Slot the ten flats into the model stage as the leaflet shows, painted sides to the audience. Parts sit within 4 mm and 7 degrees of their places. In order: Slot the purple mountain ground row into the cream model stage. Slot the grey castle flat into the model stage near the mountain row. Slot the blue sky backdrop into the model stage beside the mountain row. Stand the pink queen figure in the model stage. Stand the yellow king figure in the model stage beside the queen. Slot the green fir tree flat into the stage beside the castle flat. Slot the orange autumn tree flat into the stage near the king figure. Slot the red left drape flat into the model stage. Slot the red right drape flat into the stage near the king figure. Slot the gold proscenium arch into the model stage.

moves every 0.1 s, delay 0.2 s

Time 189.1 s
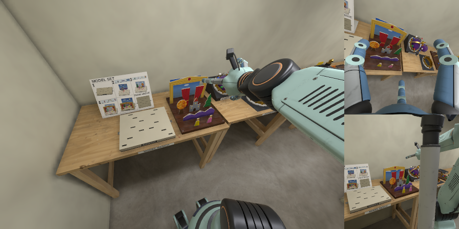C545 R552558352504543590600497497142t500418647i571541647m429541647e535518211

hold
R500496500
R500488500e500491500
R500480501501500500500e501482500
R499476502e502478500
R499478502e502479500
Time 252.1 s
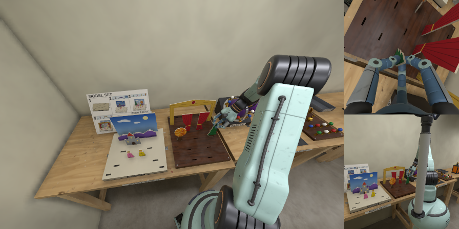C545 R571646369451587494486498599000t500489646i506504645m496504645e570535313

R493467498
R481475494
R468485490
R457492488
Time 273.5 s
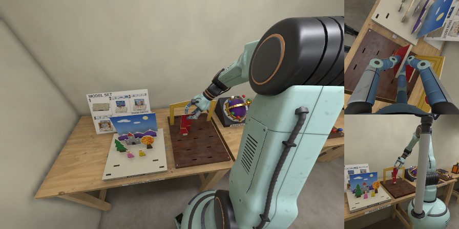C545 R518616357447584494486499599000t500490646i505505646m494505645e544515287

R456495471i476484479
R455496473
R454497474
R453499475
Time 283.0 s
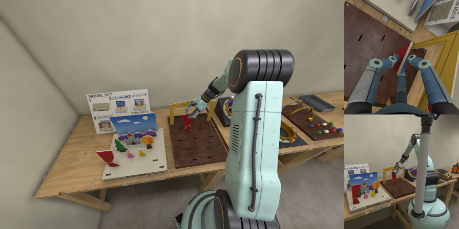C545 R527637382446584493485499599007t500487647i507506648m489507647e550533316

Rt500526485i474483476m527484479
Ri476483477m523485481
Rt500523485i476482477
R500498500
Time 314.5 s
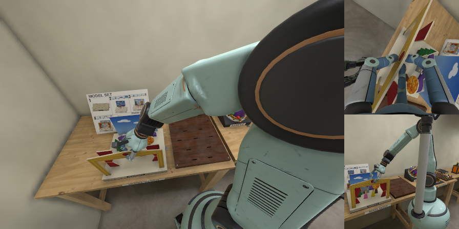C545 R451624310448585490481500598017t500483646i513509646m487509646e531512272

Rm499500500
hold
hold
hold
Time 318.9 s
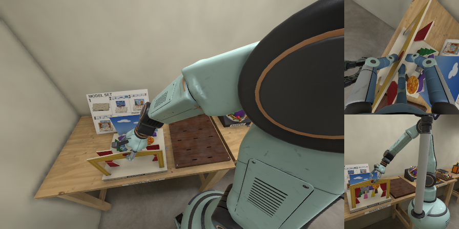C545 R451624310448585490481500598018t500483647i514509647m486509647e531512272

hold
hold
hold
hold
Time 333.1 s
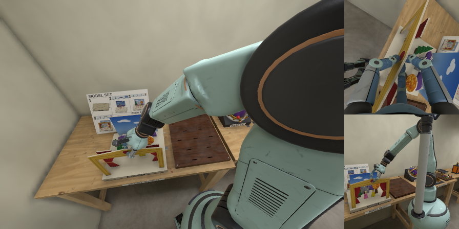C545 R451623312446584493486498599006t500487647i508506648m491505647e531512272

Rt500520490i480488484m520488485
Rt500525485i473484475m526484477
Ri475483477
Ri475483477
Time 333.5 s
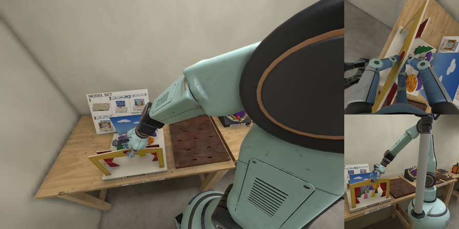C545 R451624312446584493486499599000t500490646i504505646m494504645e531512272

Ri475483478m525485479
hold
R500500498
R500501497
R501501497
R501501497
R501501497
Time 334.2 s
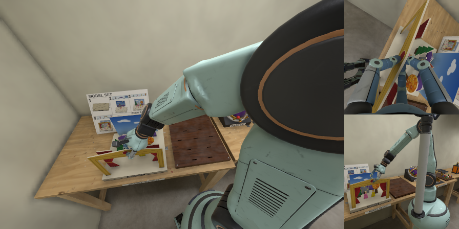C545 R451624311446584493486498599000t500490646i505505646m494505645e531512271

R501501498
hold
hold
Rt500517490i481487485m519488485
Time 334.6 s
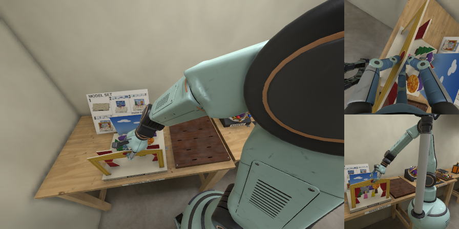C545 R451624310446584494486498599001t500489646i505505646m494505645e532512271

Rt500506497i493495496m507496496
Rt500499500i501500500m499500500
Rt500497500i502501500m497501500
Rt500496500i504502500m496502500
Rt500494500i507503500m494503501
Ri507503500
Rt500499500i505502500m496501501
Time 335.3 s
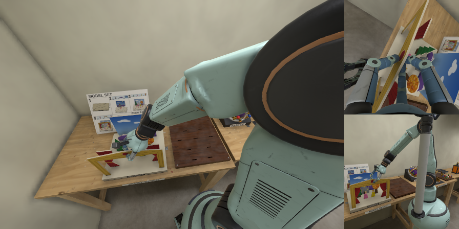C545 R451624310446584493486498599011t500484646i509507646m490507646e532512271

hold
Ri501500500
Rm499500500
hold
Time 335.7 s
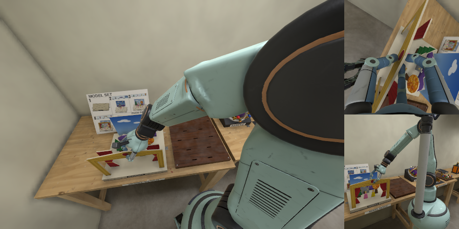C545 R451624310446584493486498599017t500483646i514509646m486508647e532512271

hold
hold
hold
hold
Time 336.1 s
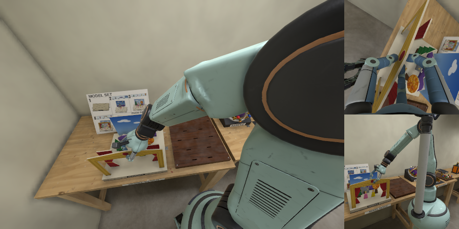C545 R451624310446584493486498599018t500483646i514509646m486508647e532512271

hold
hold
hold
hold
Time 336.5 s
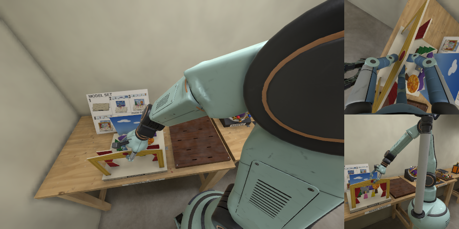C545 R451624310446584493486498599018t500483646i514509646m486508647e532512271

hold
hold
hold
hold
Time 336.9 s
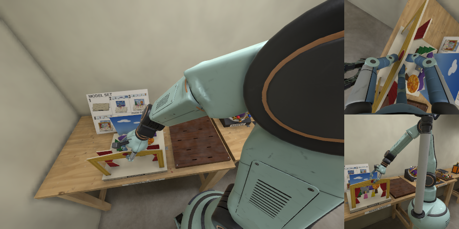C545 R451624310446584493486498599018t500483646i514509646m486508647e532512271

hold
hold
hold
hold
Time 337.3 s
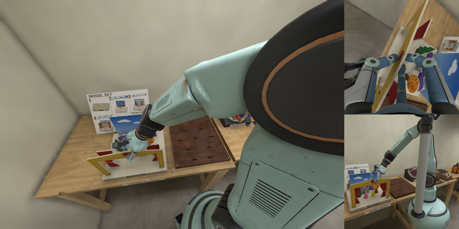C545 R451624310446584493486498599018t500483646i514509646m486508647e532512271

hold
hold
hold
hold
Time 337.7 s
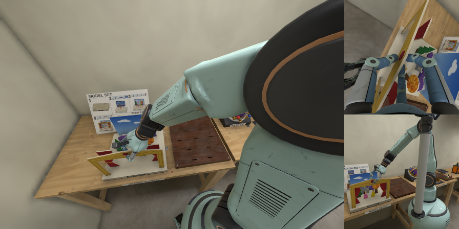C545 R451624310446584493486498599018t500483646i514509646m486508647e532512271

hold
hold
hold
hold
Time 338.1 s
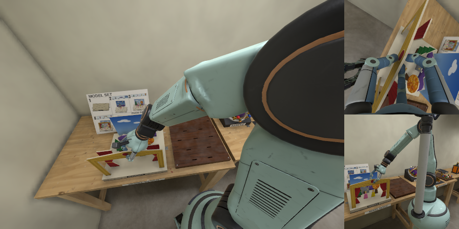C545 R451624310446584493486498599018t500483646i514509646m486508647e532512271

hold
hold
hold
hold
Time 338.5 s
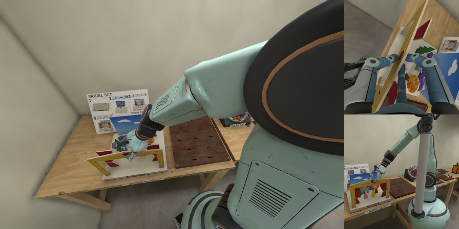C545 R451624310446584493486498599018t500483646i514509646m486508647e532512271

hold
hold
hold
hold
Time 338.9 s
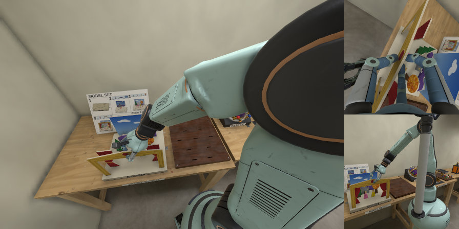C545 R451624310446584493486498599018t500483646i514509646m486508647e532512271

hold
hold
hold
hold
hold
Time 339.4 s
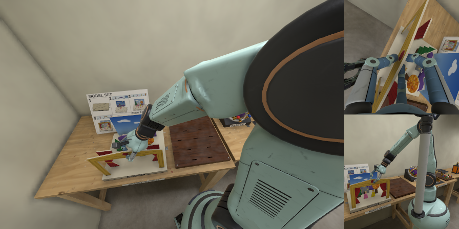C545 R451624310446584493486498599018t500483646i514509646m486508647e532512271

hold
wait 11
Rt500499500i502500500m499501500
Rt500487500i512506500m488507500
Rt500480500i518510500m482510500
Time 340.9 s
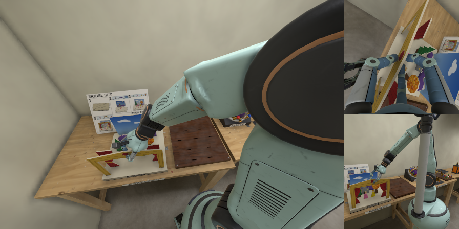C545 R451624310446584493486498599018t500483646i515509646m485508647e532512271

hold
hold
hold
hold
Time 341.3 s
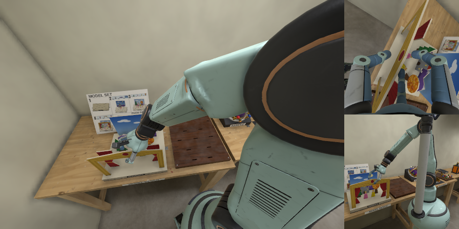C545 R451624310446584493486498599056t500463647i531518646m469518647e532512271

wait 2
R500499501
R500498502
R500493501
R500484500
R501472500
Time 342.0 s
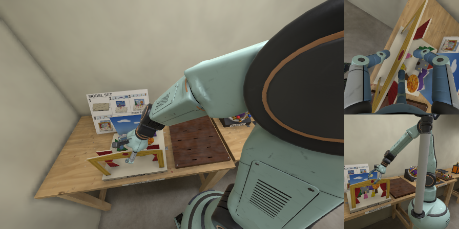C545 R451623311446584493486499599059t500463646i533519646m468518647e532512270

R503461500
R511459503
R523467507500500500500
R535476511
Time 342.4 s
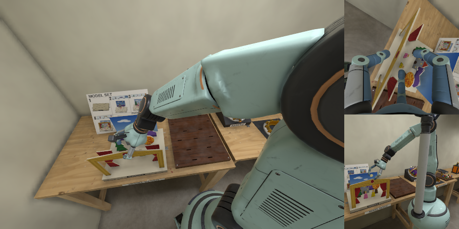C545 R452609311446584494486498599059t500463646i533519646m468518647e540510263

R544484514
R549488515
R549490515
R549490515
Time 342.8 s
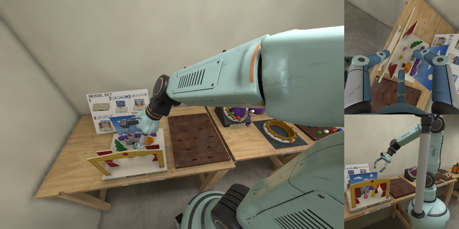C545 R469599316446584494486498599059t500463646i533519646m468518647e547510253

R549490515
R541492513501500499500
R531495510
R519497506
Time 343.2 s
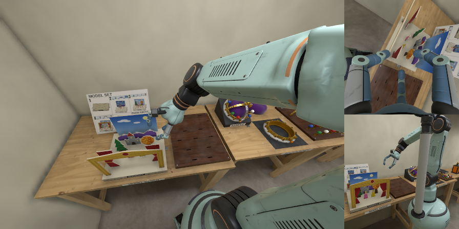C545 R490595322445584494486498599059t500463646i533519646m468518647e546510248

R507499503
hold
hold
hold
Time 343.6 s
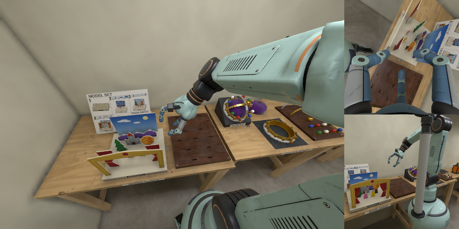C545 R497593325446584494486498599059t500463646i533519646m468518647e545510248

hold
hold
hold
hold
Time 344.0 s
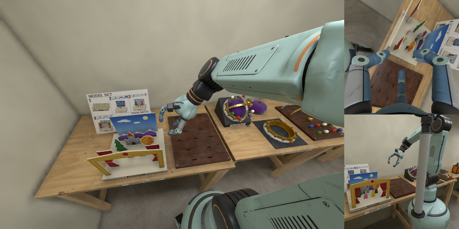C545 R497593325446584494486498599059t500463646i533519646m468518647e545510248

hold
hold
hold
hold
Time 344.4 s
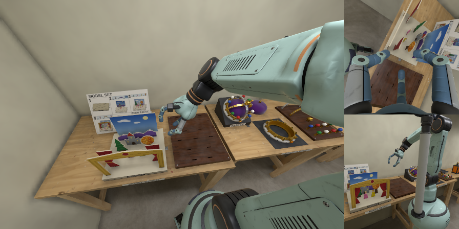C545 R497593325446584494486498599059t500463646i533519646m468518647e545510248

done
